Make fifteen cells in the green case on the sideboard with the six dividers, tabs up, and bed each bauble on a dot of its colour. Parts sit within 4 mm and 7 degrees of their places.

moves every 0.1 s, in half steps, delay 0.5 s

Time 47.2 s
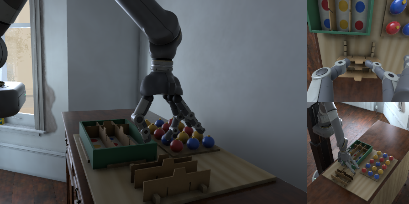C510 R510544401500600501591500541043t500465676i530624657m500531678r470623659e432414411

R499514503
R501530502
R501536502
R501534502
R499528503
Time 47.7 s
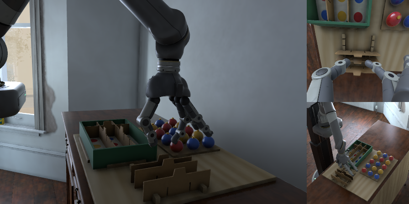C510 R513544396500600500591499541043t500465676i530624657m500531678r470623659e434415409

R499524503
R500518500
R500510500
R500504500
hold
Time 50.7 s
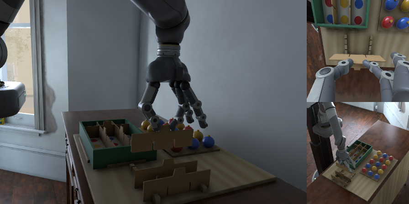C510 R512533397501600500591500541025t500475676i530599674m500523678r470604672e430412410

R475500532501500497500
R461500551
R450498562501500497500
R443498572501500497500
R438500578501500497500
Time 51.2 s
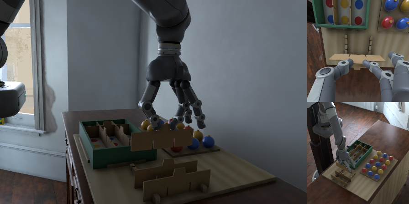C510 R512533398500600500591500541025t500475676i530595676m500523678r470595676e429411411

R436500581501500497500
R436500581501500497500
R435500582503500497500
R435500584
R436500581502500499500
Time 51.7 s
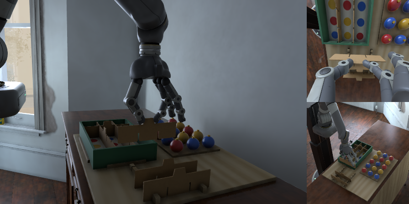C510 R498533416503600501591497541025t500475676i530595676m500523678r470594676e417404417

R436500581501500497500
R439502578501500497500
R444504569504500498500
R455508558
R467512544502500499500
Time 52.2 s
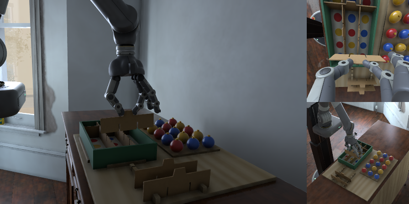C510 R481533437506600502591494541025t500475676i530595676m500523678r470594676e405399421

R479514526
R490514513
R496510506
hold
hold
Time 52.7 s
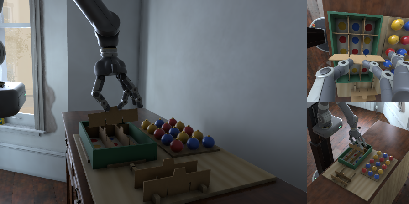C510 R466535457509600503591491540025t500475676i530595676m500523678r470594676e396397425

hold
R501502497
R501504497
R501506497
R499510498
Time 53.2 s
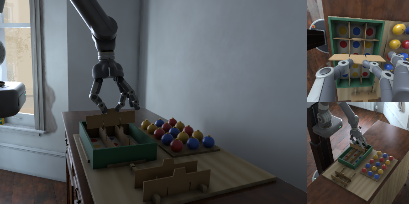C510 R464537459509600503591491541025t500475676i530595676m500523678r470594676e397397426

R499512498
R500510500
R500510500
R497508499
R495504498
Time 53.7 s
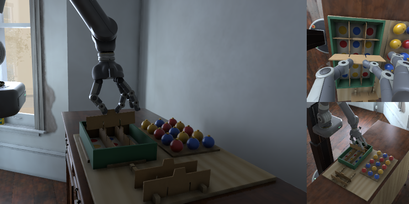C510 R464539458509600503591491541025t500475675i530595676m500523678r470594676e397398426

R497502499499500503500
R503506501496500506500
R508510503496500510500
R508510503496500510500
R505508502496500506500
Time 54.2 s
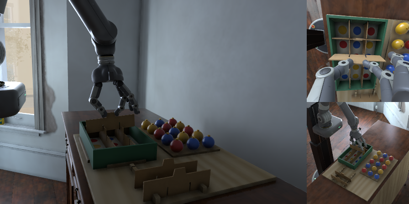C510 R464541458509600503591491540025t500475676i530595676m500523678r470594676e399398427

R503508501
R500508500
R500510500
R500512500
R500512500
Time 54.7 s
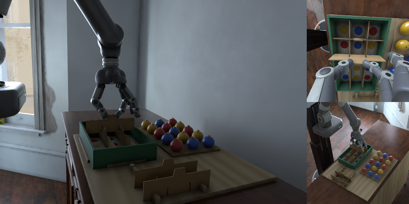C510 R465543459502600500591498541025t500475675i530595676m500523678r470594676e405400429

R500510500
R500510500
R500510500
R500510500
R500510500
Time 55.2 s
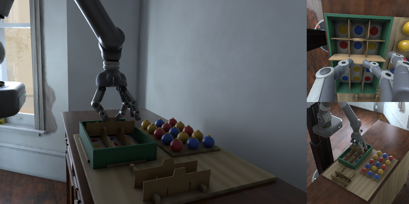C510 R465546459501600500591499541025t500475675i530595676m500523678r470594676e407401430

R500510500
R500510500
R500512500
R500512500
R500510500
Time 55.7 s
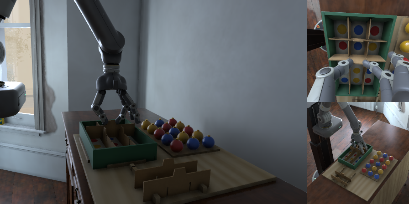C510 R465549459501600500591499541025t500475675i530595676m500523678r470594676e410402431

R500510500
R500508500
hold
hold
Rt500504499m500493498
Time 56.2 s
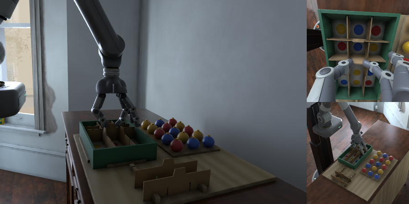C510 R465553459501600500591499541025t500475675i530595676m500523678r470594676e413403432

Rt500499500m500499500
Rt500498500m500501500
Rt500497500m500503500
Rt500496500m500504500
Rt500493500i500509496m500507500r500509496
Rt500492500i500519490m500505500r500519489
Rt500492501i500520489r500520489
Ri500516489r500518488
Rt500496501i500511491r500513490
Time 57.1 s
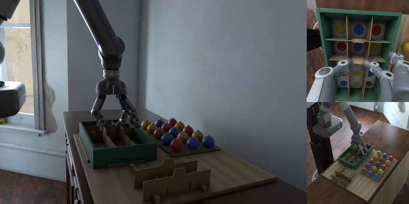C510 R465554459502600500591499541029t500473676i530595676m500525678r470594676e413404432

R499498498i500505496r500506495
R499496498i500510491r500506494
R500486500t500501500i500509492r500505496
R500470500t500502500i500505496r500505496
R507460491i500505496
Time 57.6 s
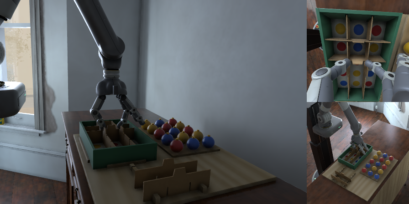C510 R465554459501600500591499541042t500466676i530616664m500531678r470617664e413404432

R518454475t500502500i500503497r500503497
R534464453i500501499
R551482431501500502500i500501499
R561496418
R564500415
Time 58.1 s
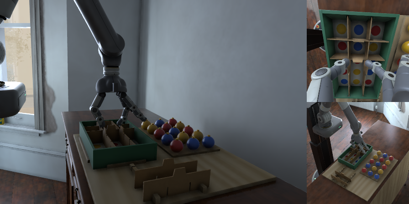C510 R465550459502600500591499541044t500464676i530622659m500531678r470622660e410402431

R562502415
R562502415e541516468
R562502415
R563502413
R562502415
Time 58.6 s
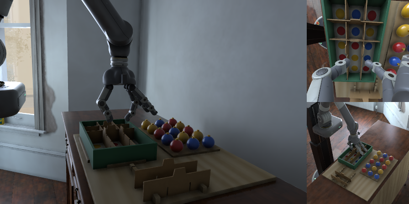C510 R478543441501600500591499541042t500466676i530623659m500531678r470624657e412402423

R562502415498500501500
R560502416
R559502419
R552502428
R542502441
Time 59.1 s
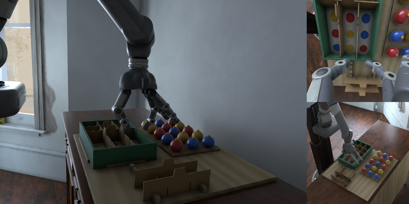C510 R494543420501600500591499541042t500466676i530623659m500531678r470625657e421406416

R533502456
R524500468
R514500481
hold
hold
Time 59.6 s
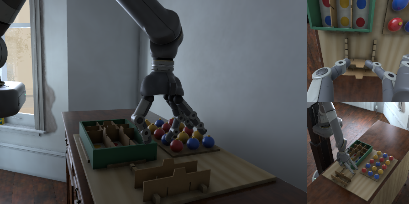C510 R510544397500600500591500541042t500466676i530623659m500531678r470625657e432414408

hold
hold
R501514502
R501528502500498500500
R503536501
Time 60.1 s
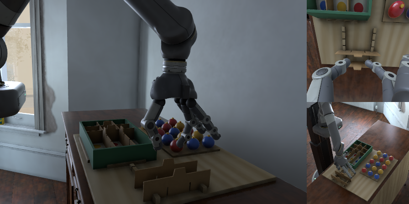C510 R516544389500600500591500541042t500466676i530623659m500531678r470625657e436418404

R502534499
R500528500
R498522501
R500516500
R500510500
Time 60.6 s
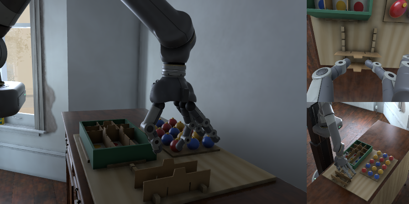C510 R516547390500600500591500542042t500466676i530623659m500531678r470625657e438419404

R500504500
hold
Rt500505500i500502498m500495500
Rt500506500
Rt500506500m500495500
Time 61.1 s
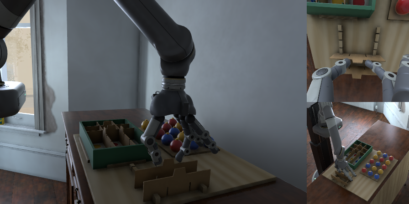C510 R516554390500600500591500542042t500466676i530623659m500531678r470625657e441422404

Rt500506500m500495500
Rt500506500m500495500
Rt500506500m500495500
Rt500502499m500497499
Rt500505498i500500499m500492497r500497503
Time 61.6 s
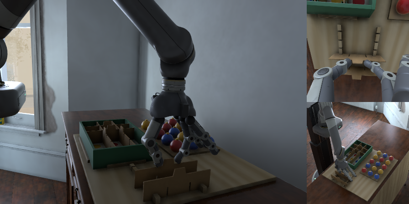C510 R516555390500600500591500542033t500471676i530622659m500527678r470625657e441422403

R500502500t500508497i500496503m500487495r500493506
Rt500509497i500493506m500486495r500493506
R500498500t500509497i500493505r500492506
R500490500i500495504m500486496r500492506
R500480500i500496503r500492506
R498462501i500494504r500492505
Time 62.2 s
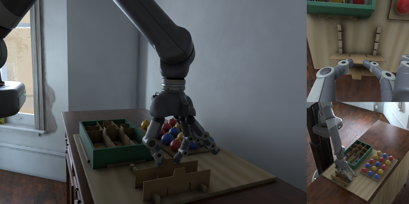C510 R516555390500600500591500542027t500474676i530622660m500524678r470624657e441422403

R500446500i500497502r500492505
R500434500r500492505
R500430500i500499501r500492505
R500440500
R500458500
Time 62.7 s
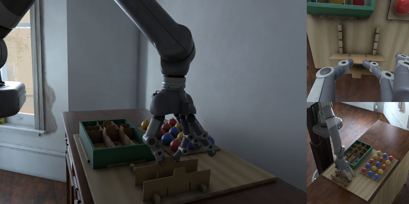C510 R516552390500600500591500542025t500475676i530610669m500523678r470611668e439420404

R500478500i500501499r500499500
hold
hold
Ri500497502r500497501
R498500501
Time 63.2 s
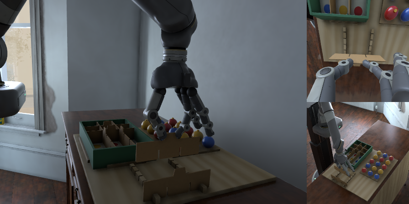C510 R516535390501600500591500542025t500475676i530607671m500523678r470600675e432414405

R488500514
R476500530502500499500i500499500r500497501
R464500543501500497500
R455498552501500497500
R448498561501500497500i500497502
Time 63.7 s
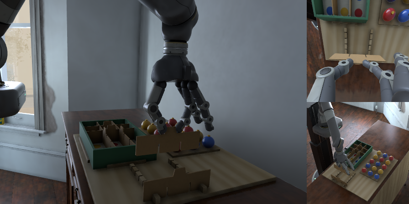C510 R516533390500600500591500542025t500475676i530607671m500523678r470599675e432414406

R442500568501500497500i500495503
R440500573501500497500
R438500574501500497500i500499500
R438500574501500497500
R440500573503500497500i500499500
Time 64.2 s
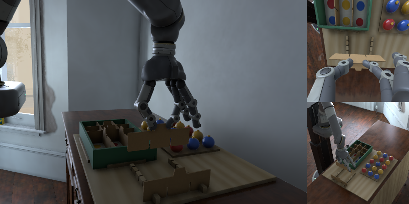C510 R508533399502600501591498542025t500475676i530604672m500523678r470594676e426409409

R440498573i500497501
R439500571501500497500
R445502565501500497500i500496501
R451504558502500499500
R461508547502500499500
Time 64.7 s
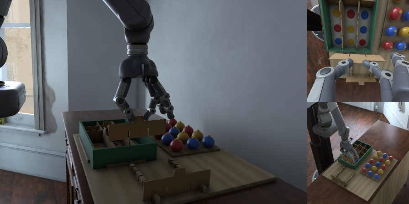C510 R490533421506600501591494542025t500475676i530600674m500523678r470594676e409400417

R470512537
R481514523
R491514510
R497510503
hold
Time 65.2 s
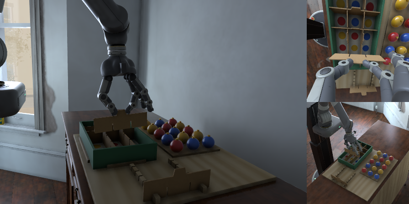C510 R475534439509600502591491541025t500475676i530595676m500523678r470594676e398397421

R500498500502500499500
R500498500
hold
hold
R501504502
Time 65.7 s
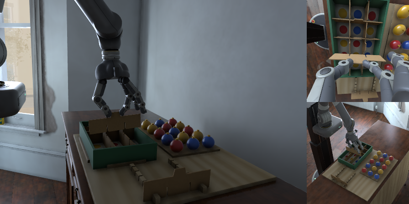C510 R471537443509600503591491541025t500475676i530595676m500523678r470594676e399397422

R501508502
R501512502
R500512500
R500510500
R500510500
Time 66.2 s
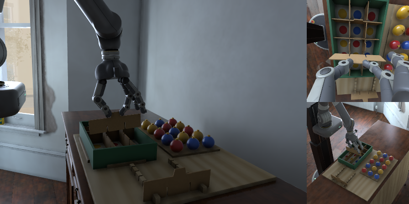C510 R471537444509600503591491541025t500475676i530595676m500523678r470594676e399397422

R499510498
R495506498
R495502498498500501500
R500504500496500506500
R505508502496500510500
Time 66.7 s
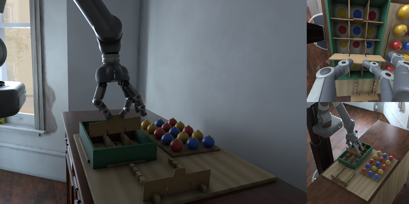C510 R471540444509600503591491541025t500475676i530595676m500523678r470594676e401398422

R510510502496500510500
R507508501495500509500
R503508501
R501510502
R501510502
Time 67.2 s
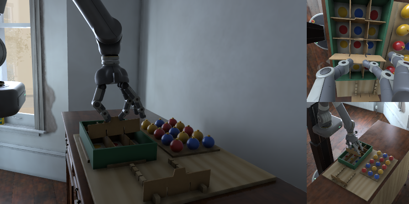C510 R471542444507600502591493541025t500475676i530595676m500523678r470594676e403399423

R500510500
R500510500
R500510500
R500510500
R500512500
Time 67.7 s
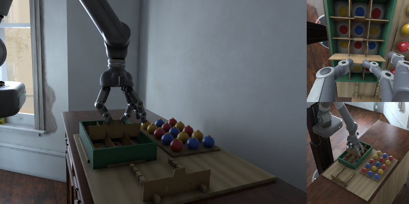C510 R472544444501600499591500541025t500475676i530595676m500523678r470594676e409401424

R500512500
R500510500
R500510500
R499510498
R500510500
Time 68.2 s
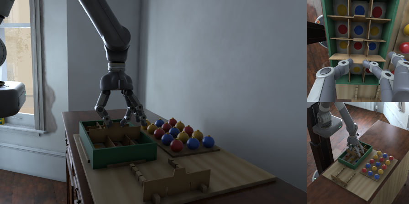C510 R472547444501600499591500541025t500475676i530595676m500523678r470594676e412402425

R500512500
R500512500
R500510500
R500508500
R500506500
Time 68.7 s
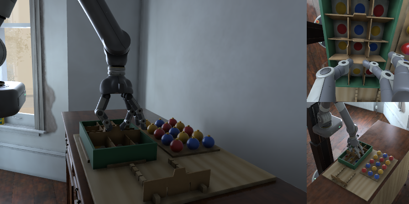C510 R472551444501600499591500541025t500475676i530595676m500523678r470594676e415403426

hold
hold
R500500500
hold
hold
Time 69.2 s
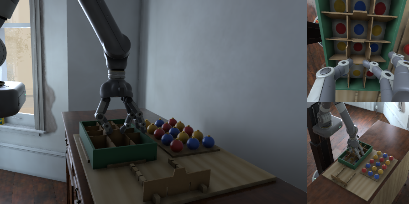C510 R472554444501600499591500541025t500475676i530595676m500523678r470594676e417404426

hold
Rt500505498m500492497
R500502500t500501500m500498500
Rt500499500m500501500
Rt500498500m500502500
Rt500496500m500503500
Rt500493500i500506498m500506500r500506497
Rt500491500i500515492m500506500r500518491
Rt500491500i500517491r500520489
Rt500493500i500516490r500518488
Rt500495500i500514490r500512491
R500500500i500512491r500510492
R500496500t500497500i500509493r500507494
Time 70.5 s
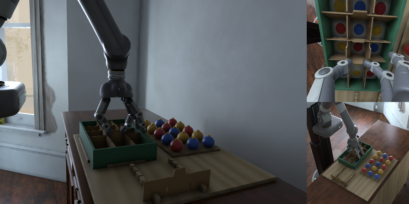C510 R472554444501600499591500541034t500471676i530598675m500528678r470597675e417404426

R500488500t500503500i500503497m500496499r500502498
R500474500t500508499i500497502m500490498r500496503
R504462494t500501500i500501499m500501500r500501499
R515454479t500502500
R530460459
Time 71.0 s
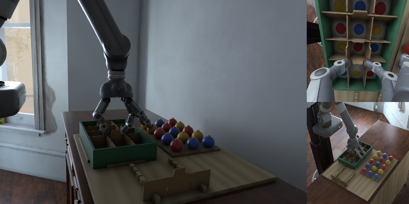C510 R472554444501600499591500541045t500462676i530622659m500531678r470622659e416404426

R547478437
R559492423
R563500417501500502500
R562502415
R562502415
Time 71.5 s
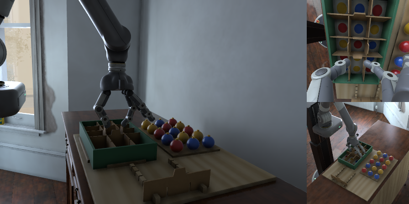C510 R473546442501600499591499541040t500466675i530624657m500529678r470623658e411402424

R562502415
R562502415
R562502415
R561502418
R561502418
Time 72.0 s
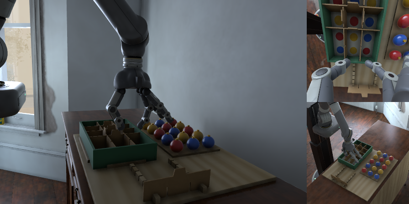C510 R489543421500600500591500542042t500466676i530625657m500531678r470624657e418405417

R558502421
R552502428
R544502440
R534500453
R525500468
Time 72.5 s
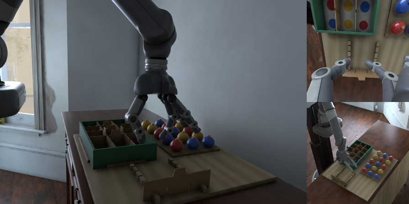C510 R508543396500600500591500542042t500466676i530625657m500531678r470624657e432414406

R516500480
R505500491500500500500
hold
hold
hold
